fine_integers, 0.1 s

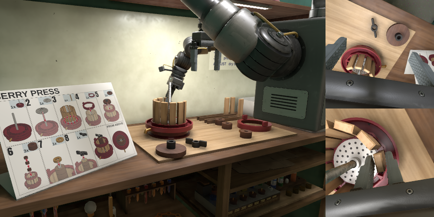R 682 55 956, 19 33 -92, 87 -49 0, 21. L 363 134 1132, 0 0 -100, 0 100 0, 110. Base. Camera -278 831 1169, 77 -60 -20, -61 -79 2
68191,5518,95586,-25049,-14735,-4987,2103,36283,13384,113163,20,-31414,11,11000,0,0,0

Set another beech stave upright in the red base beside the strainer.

68167,5484,96378,-25054,-14744,-4970,2103,36270,13381,113181,21,-31419,11,11000,0,0,0
